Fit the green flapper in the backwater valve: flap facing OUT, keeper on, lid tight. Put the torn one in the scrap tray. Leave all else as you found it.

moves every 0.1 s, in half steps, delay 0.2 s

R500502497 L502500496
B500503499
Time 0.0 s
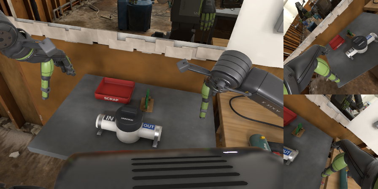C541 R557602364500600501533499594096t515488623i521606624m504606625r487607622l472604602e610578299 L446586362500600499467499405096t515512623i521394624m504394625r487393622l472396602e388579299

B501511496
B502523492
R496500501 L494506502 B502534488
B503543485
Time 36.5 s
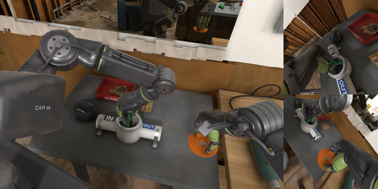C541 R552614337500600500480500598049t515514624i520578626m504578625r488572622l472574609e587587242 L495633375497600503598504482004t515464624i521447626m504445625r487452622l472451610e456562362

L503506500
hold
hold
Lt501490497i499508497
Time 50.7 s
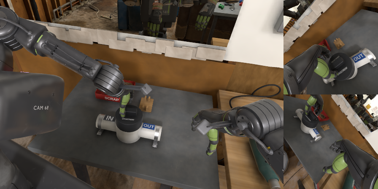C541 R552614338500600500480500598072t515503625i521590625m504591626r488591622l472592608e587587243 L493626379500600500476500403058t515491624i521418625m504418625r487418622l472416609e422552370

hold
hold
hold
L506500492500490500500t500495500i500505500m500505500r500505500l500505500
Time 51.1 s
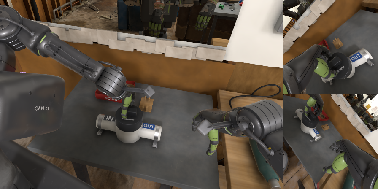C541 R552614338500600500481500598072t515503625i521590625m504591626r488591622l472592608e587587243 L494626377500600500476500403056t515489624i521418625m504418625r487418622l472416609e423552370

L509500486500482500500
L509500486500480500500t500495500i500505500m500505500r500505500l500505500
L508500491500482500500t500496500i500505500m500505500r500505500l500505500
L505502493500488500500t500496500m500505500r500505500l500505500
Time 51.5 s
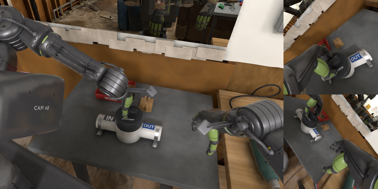C541 R552614338500600500480500598072t515503625i521590625m504591626r488591622l472592608e587587243 L495626377500600500481500402051t515486624i521421625m504420625r487420622l472419609e426551369

L503502497500494500500i500504500m500505500r500505500l500505500
L503502497t500496500i500504500m500505500r500505500l500505500
L503502497t500496500m499505500r500505500l500505500
Lt500496500i500504500m499505500r500505500l500505500
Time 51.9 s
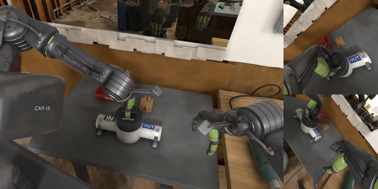C541 R552614338500600500481500598072t515503625i521590625m504591626r488591622l472592608e587587243 L496626375500600500492500400039t515481624i521427625m505428625r487427622l472425609e429551368

Lt500496500m500505500r500505500l500505500
L502502499t500496500i500503500m500505500r500505500l500505500
Lt500496500i500503500m500505500r500505500l500505500
Lt500496500i500503500m500499500r501500500l500505500
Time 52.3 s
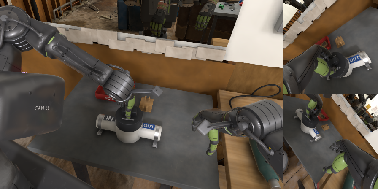C541 R552614338500600500480500598072t515503625i521590625m504591626r488591622l472592608e587587243 L496626375500600499492499400029t515476624i521432625m504434625r487434622l472432609e429551368

L502502496t500496500i500503500m500499500l500505500
Lt500496500i500503500r500499500l500505500
Lt500496500i500504500l500505500
Lt500496500i500499500l500505500
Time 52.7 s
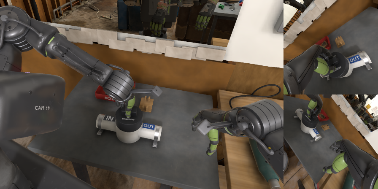C541 R552614338500600500481500598072t515503625i521590625m504591626r488591622l472592608e587587243 L496627375500600499492499400022t515472624i521435625m504435625r488435622l472438609e429551368

Lt500495498i500503499m500502499r500502499l501497500
Lt501482494i499509497m500506498r501503499
L502502499500510500500t503471488i499516495m501509497r501505499
L502500499500522500500t504469487i499517494m501510497
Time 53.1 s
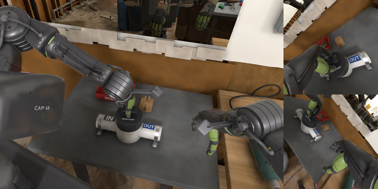C541 R552614338500600500480500598072t515503625i521590625m504591626r488591622l472592608e587587243 L496627375500600499492499400020t515469624i521435625m504435625r487435622l472443609e429551368

L502500499502538499500i499518494e428506518
L504500499502552499500m500509496r500504499l500501500
L504500499500560500500t501470486
L504500499500560500500i500519493
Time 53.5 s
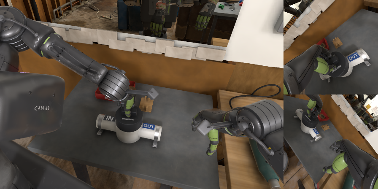C541 R552614338500600500480500598072t515503625i521590625m504591626r488591622l472592608e587587243 L496627375500600499476500403016t517467624i521436625m504437625r488438621l473438609e425551370

L504500499502560499500
L504500499502560499500e409534518
L504500499500554500500
L504500499500546500500
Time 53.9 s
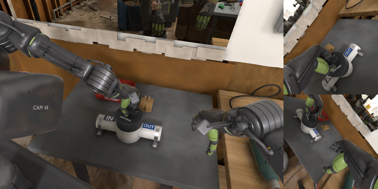C541 R552614338500600500480500598072t515503625i521590625m504591626r488591622l472592608e587587243 L496627375500600499441499419016t517467624i520436625m504437625r488438621l473439609e413556374

L504500499502542499500t498470487i500520493
L506500498502542499500t497471487m501506498r500502499
L506500498500542500500
L506500498500544500500
